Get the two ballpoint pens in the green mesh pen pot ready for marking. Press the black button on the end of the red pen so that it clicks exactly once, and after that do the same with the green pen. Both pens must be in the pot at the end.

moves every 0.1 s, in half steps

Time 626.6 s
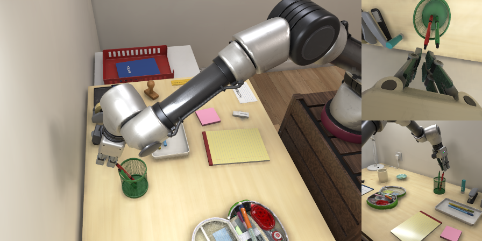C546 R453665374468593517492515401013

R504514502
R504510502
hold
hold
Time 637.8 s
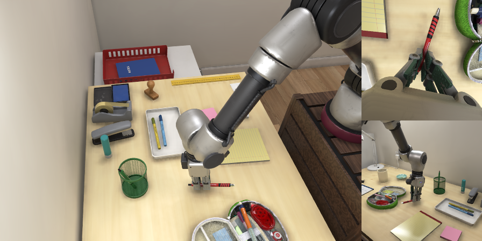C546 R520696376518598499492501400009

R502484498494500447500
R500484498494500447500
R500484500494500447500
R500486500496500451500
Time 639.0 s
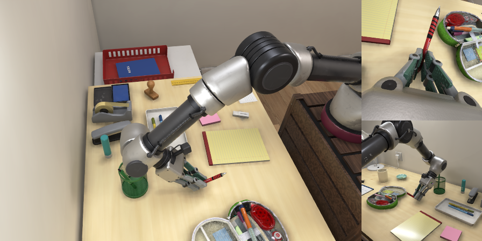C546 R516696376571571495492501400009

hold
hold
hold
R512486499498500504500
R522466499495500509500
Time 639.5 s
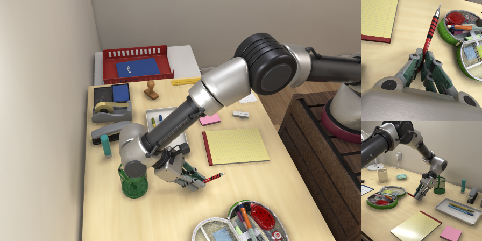C546 R516696376570571494492500400009

R523442497492502521500
R510428497488502535500
R490430499487504545500
R472442501486506549500
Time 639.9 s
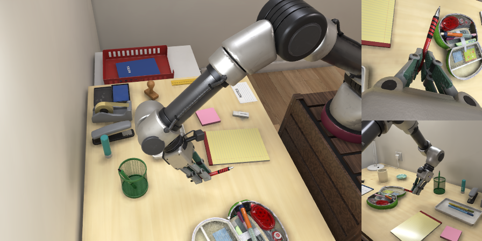C546 R518685375557582488491492401009

R458452501486506551500
R452454501486504553500
R449454502488504553500
R449454502492504555500
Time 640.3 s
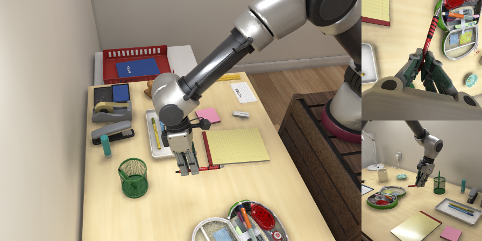C546 R509676375524594478493479403009

R449454502494504556500
R447452502496502556500
R445450502496502554500
R445450502498502554500
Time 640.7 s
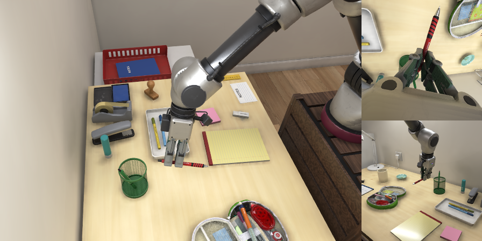C546 R497665376482594472502472404009

R443454502500502554500
R441458501504502555500
R439464503506504555500
R437468503508504555500
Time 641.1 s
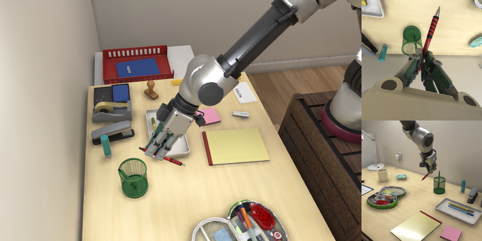C546 R484657376448581474511476404009

R435476503510506555500
R433482502512506554500
R433488504514506554500
R435492503514506552500
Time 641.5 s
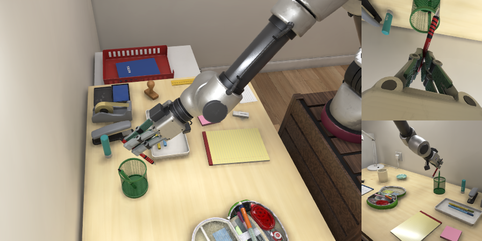C546 R470653377420558481514488402009

R443494502513508544500
R456496501512508536500
R472496499509506523500
R488498499505502513500
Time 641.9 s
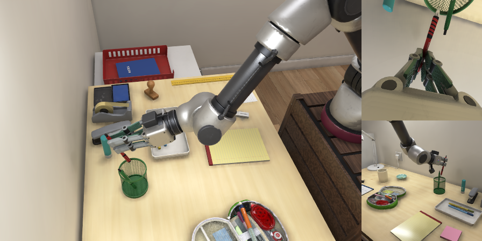C546 R461652377408537490511499401009

R496498500501500506500
R498498500
hold
hold
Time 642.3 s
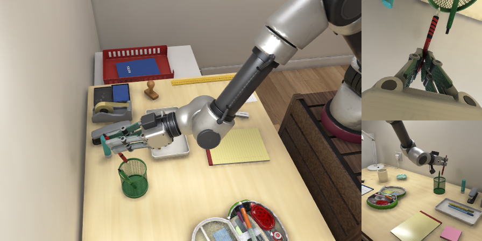C546 R460652377407534490511500401009

hold
R508520501
R516542500
R520556498500502502500
R520554498
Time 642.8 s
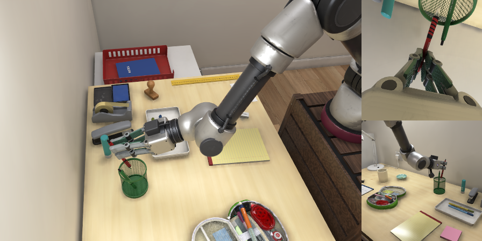C546 R462659377406534490511500401009

R520554498
R520548500
R516538500
R512528501
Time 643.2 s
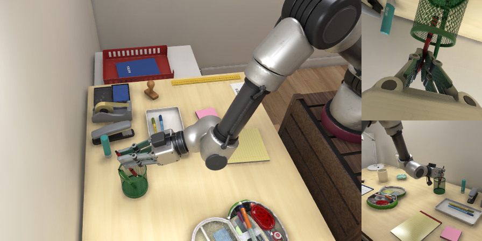C546 R466670377406534490510500401009

R510522501
R510520501
R508512501
hold
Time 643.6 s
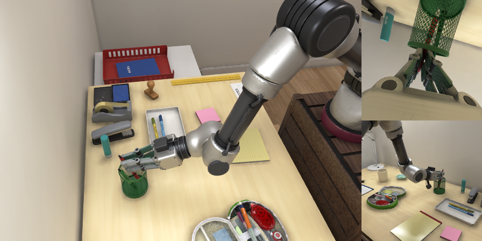C546 R467675377406534490510500401009

hold
hold
R502496500500500500511
hold
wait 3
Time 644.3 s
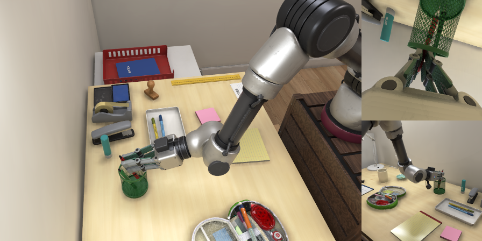C546 R467675377406534490510500401014

hold
hold
hold
hold
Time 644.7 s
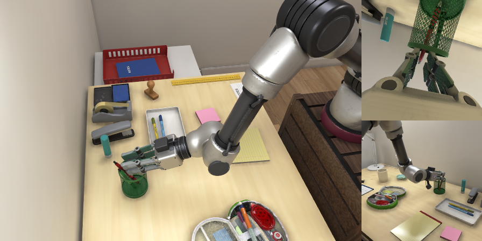C546 R467675377406534490510500401021

hold
R506486501
R516464500
R519442494504502500500
R512428481510504499500
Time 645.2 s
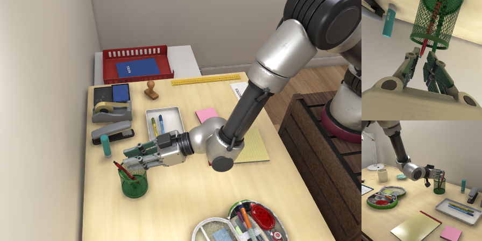C546 R470669377406534491510501400021

R502432468517506496500
R497442459521508492500
R494464461519508488500
R496486465514506487500
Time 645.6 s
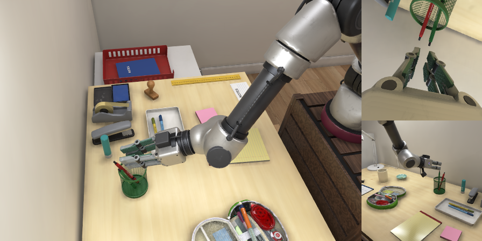C546 R469658370408539501505514401021

R497498473507502489500
R500500484505500493500
R501498494
R502498498500500498500
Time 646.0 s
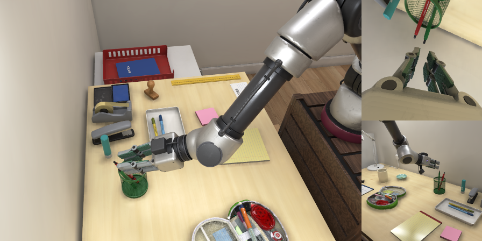C546 R469658366410544504504518402021

hold
hold
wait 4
R502496502
hold
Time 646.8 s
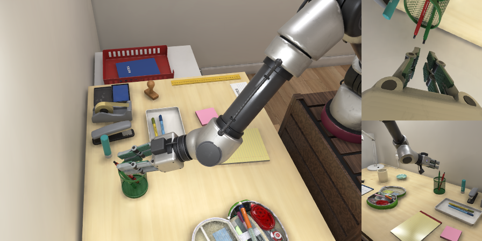C546 R469658366410544504505517402021

hold
hold
R486504502500498500493
R471510507
R467514508
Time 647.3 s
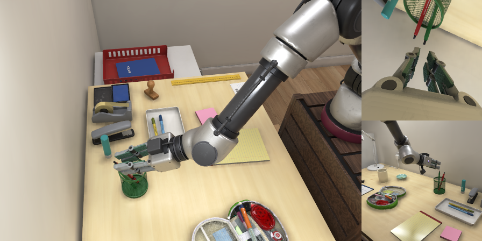C546 R466660366410544503505517402021

R473514507
R481514506
R492512503
R498512502
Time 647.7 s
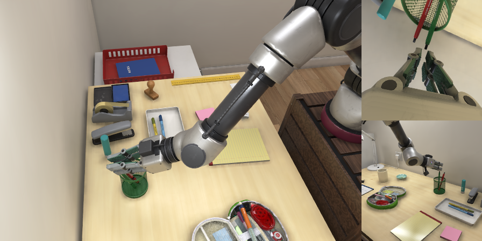C546 R461663367410544503505517402014

R500512502
R500508504
hold
hold
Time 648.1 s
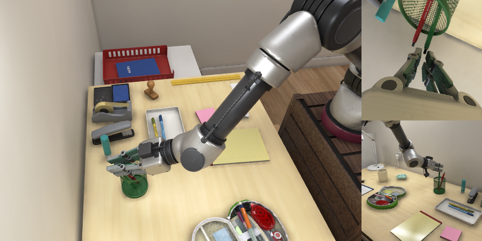C546 R461665368410544503505517402014

R502498500
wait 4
R502496500500500500487
hold
hold
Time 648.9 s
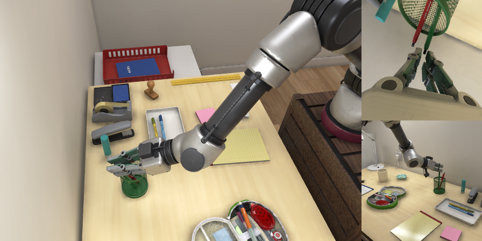C546 R461665368410544503505518402014

hold
hold
hold
R500486500
R496466498
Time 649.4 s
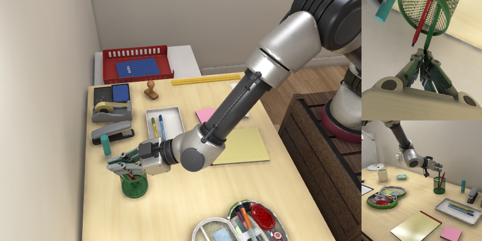C546 R460665368410544503506518402004

R494444495
R494432495
R496422498
R498414500
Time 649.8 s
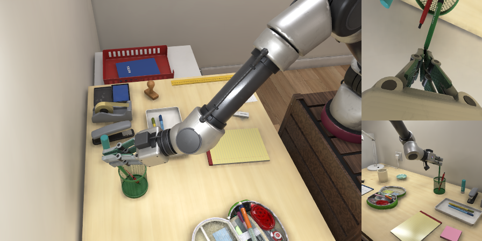C546 R459652367410544503505518402004

R500418500
R500432498
R500454498
R500476500
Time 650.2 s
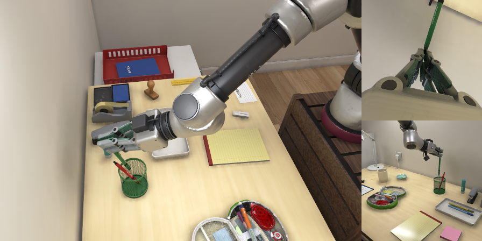C546 R459639367410544503505518402004

R500490502
hold
hold
hold
R516496500494490495500
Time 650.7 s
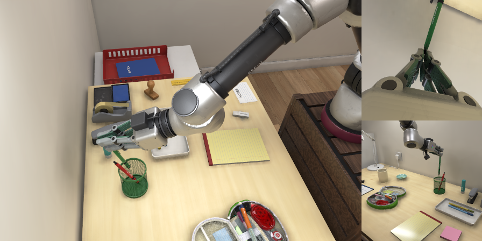C546 R459638367410544503505518402004

R532494498487480490500
R548490499482472482500
R557494498481470476500
R550498502485476476500
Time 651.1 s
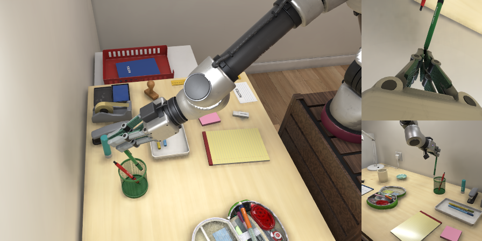C546 R467637366417553483524505403004

R536500502490484483500
R526500501493488487500
R522498501495490487500
R520498500497492488500
